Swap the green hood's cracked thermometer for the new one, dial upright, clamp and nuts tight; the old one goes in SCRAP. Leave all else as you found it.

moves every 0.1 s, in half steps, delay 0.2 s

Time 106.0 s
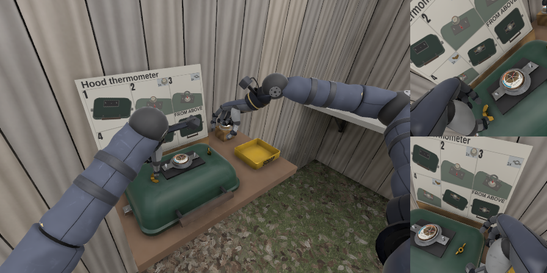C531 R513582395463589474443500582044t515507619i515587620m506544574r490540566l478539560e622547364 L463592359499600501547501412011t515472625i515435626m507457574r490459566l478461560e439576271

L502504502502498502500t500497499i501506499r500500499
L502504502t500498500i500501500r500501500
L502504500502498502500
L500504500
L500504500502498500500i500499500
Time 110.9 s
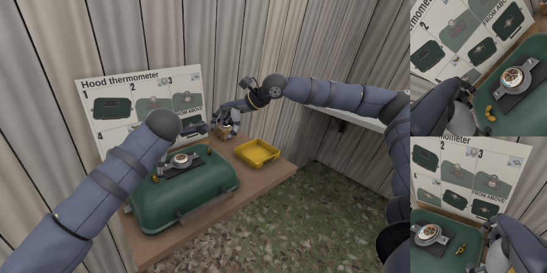C531 R513582395463589474443500582044t515507619i515587620m506544574r490540566l478539560e622547364 L463592359482598496545505411034t516487612i516421612m507456574r490460566l478461560e441573274

L500506500490504516500t500498499i500500501
L500506500490504516500t500497499i500502501m500500497r500500497l501499498
L500508500490504516500t499500500i500501499m499500500r500500499l501500500
L500508500490504516500t500498500i501503498m500500498r500500498l500500498
L500506500490504516500i500502499m500500497r500500497l500500498
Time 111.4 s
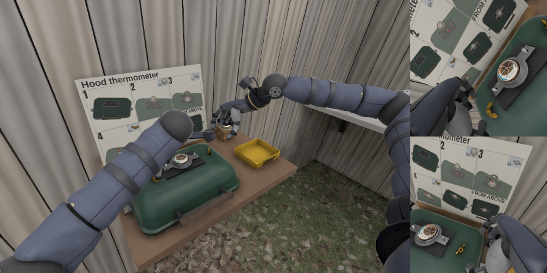C531 R513582395463589474443500582044t515507619i515587620m506544574r490540566l478539560e622547364 L462594358469595489542503409028t516483608i516423609m506456573r490459565l479461559e444570276

L500506498490504516500t500498500i500502499
L500508498490504516500t501501498i500499499m500500502r500500502l500500502
L500510500492502513500t500501498m500500504r500500502l500500502
L498512500493502509500i500498500r500500502
L498516500r500500502l500500501
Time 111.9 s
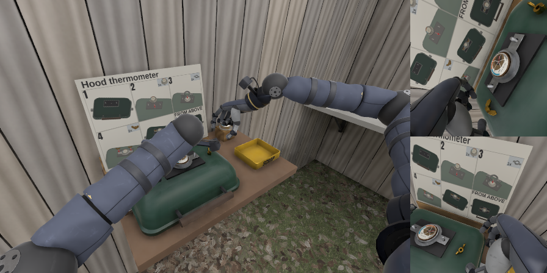C531 R513582395463589474443500582044t515507619i515587620m506544574r490540566l478539560e622547364 L462596358456588482539501408028t516483607i516424607m506457573r490460565l478461559e447568279

L500520500498500502500
L500524498r500500501
L502524498
L500520500
L500514500
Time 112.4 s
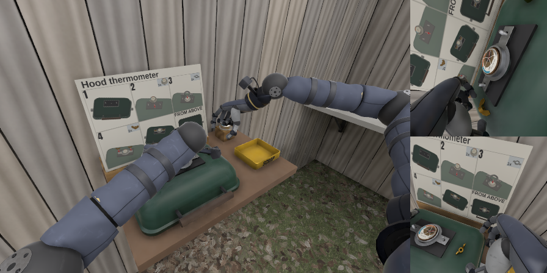C531 R513582395463589474443500582044t515507619i515587620m506544574r490540566l478539560e622547364 L462601358454586480538500408028t516483607i516423607m506456574r490460566l478461560e447571279

L500508500
hold
hold
Lt501496500i500504500
Lt501495500i501505500
hold
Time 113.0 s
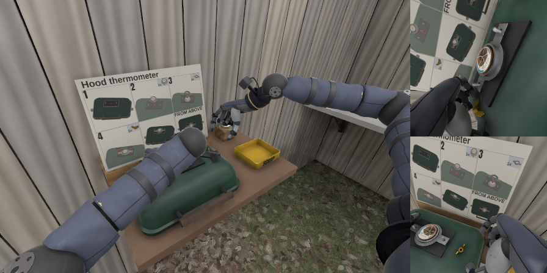C531 R513582395463589474443500582044t515507619i515587620m506544574r490540566l478539560e622547364 L462603358454587481538500408028t516483607i516423607m506456574r490460566l478461560e447572279

Lt500497500i500505500
Lt500498500i500505500
hold
Lt500503500i500501500
Lt500500499i500502499m500500498r500500498l501500498
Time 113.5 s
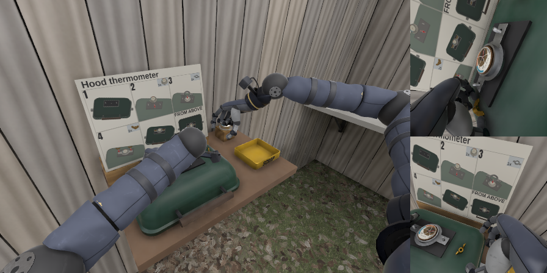C531 R513582395463589474443500582044t515507619i515587620m506544574r490540566l478539560e622547364 L462603358454587481538500408019t516478607i517430608m506456574r490460566l478461560e447572279

Lm500500497r500500497
Lt500497499i500503499m500500497l501500497
Lt500498500m500500497r500500497
Lm500500497l500500498
Lm500500497r500499498l500499498
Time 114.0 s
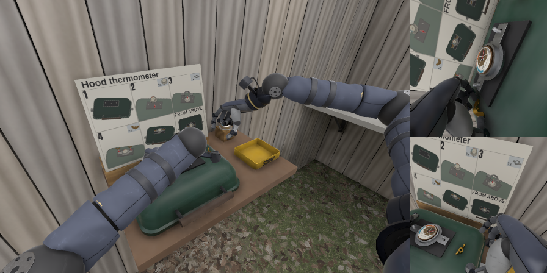C531 R513582395463589474443500582044t515507619i515587620m506544574r490540566l478539560e622547364 L462603358454587481538500408019t516478606i517431607m506456571r490460563l479461557e447572279

hold
L498498500r500499499
L498494500
L500490500e498488500
L500488498502500498500
L498488498506496487500
